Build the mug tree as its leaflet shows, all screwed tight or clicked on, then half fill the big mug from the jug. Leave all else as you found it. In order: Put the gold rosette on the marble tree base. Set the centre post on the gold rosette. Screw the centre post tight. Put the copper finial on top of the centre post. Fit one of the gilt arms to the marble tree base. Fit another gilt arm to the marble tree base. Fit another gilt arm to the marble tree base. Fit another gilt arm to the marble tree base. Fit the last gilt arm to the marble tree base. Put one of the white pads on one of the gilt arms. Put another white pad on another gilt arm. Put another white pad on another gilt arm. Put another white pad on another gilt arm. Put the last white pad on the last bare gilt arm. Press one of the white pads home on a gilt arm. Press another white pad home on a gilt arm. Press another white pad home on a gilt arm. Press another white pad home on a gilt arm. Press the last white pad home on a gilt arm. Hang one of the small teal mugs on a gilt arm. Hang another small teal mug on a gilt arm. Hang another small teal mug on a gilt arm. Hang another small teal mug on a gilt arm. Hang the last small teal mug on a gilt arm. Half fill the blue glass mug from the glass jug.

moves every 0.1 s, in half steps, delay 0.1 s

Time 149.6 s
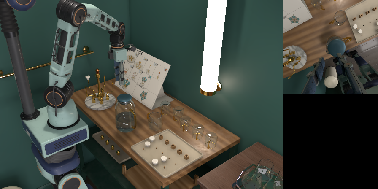C530 R473693622501600500546500411042e432581556

R572546399498498499500
R571550401e535512463
R569554404
R569558404500498500500
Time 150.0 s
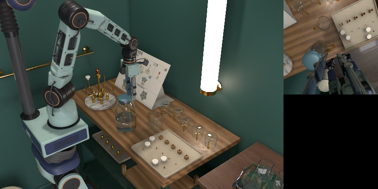C530 R487703603501600500547499412042e436583551

R569560407
R569564407
R569566407
R568566409498498499500e560542450
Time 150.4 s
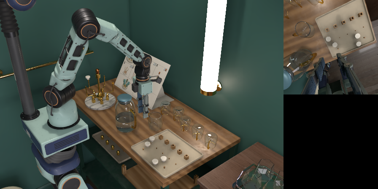C530 R504718580500600500548500412042e451590539

R567568410e559550447
R565568413e556552452
R561570418e552554457
R554568431501498498500e548552466
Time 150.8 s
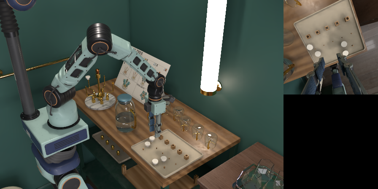C530 R517733561500600500549500413042e464602528

R546566442e542550471
R531554461498500499500e533540482
R520542477e523530492
R512526491
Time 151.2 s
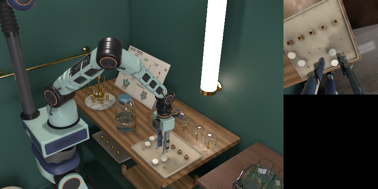C530 R524744552499600501549501413042e471610523

R502518497
hold
hold
hold
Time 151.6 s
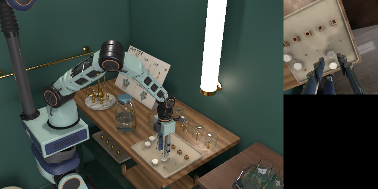C530 R525748551500600500549500413042e473613523

hold
R503508500
R503518500
R503532500
R503540500
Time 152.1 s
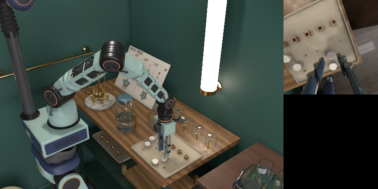C530 R525750551500600500549500413042e475615523

R502538501
R500532500
R500520500
R500512500
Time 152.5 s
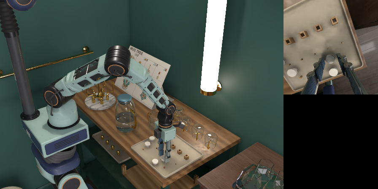C530 R526758551500600500549500413042e478620524

hold
hold
R500500500
R500500500500500500478
hold
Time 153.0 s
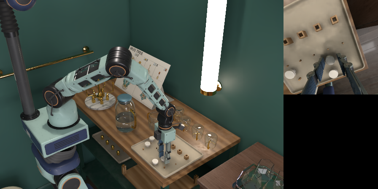C530 R526759551500600500549500413042e479620524

hold
hold
hold
hold
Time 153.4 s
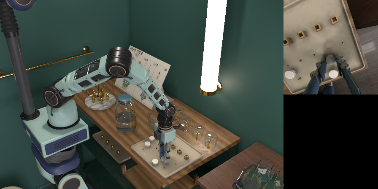C530 R526759551500600500549500413028e479620524

hold
hold
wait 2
R500488500
R499474504
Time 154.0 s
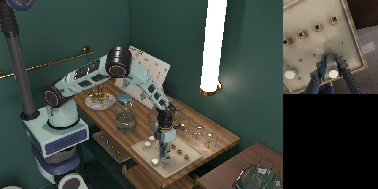C530 R526759551500600500549500413028e478619524

R494454518
R490442537500498500500e477464510
R483438562500496500500
R478444586499496502500
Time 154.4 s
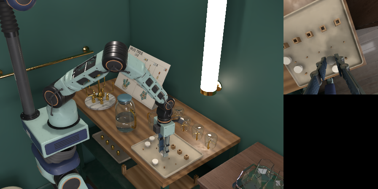C530 R524748557501600500550500413028e474612527

R473450607500494503500
R470454617500494503500
R468458616502494501500e495482554
R469462619502494501500e498488553
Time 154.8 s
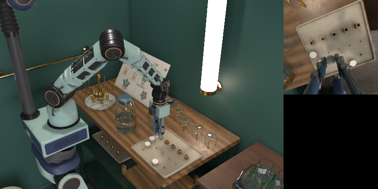C530 R519739577500600500553500415028e472606537

R468464621502494501500e500492557
R465464621500494503500e500494560
R460466617500492500500e499494559
R457464618502492501500
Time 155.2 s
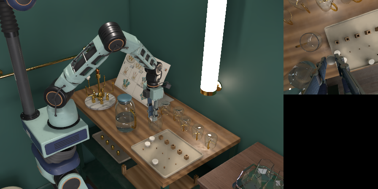C530 R510729606499600500557501418028e471603553

R452464614502494501500
R450464615502494501500
R445464611500494500500e493502560
R440466607500494500500
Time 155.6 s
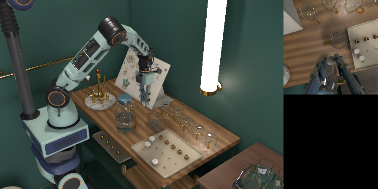C530 R499721632498600500561501421028e469603567

R436466607502494501500
R432464604502494501500
R429464602502494501500e486510559
R426466599502492501500e486514559
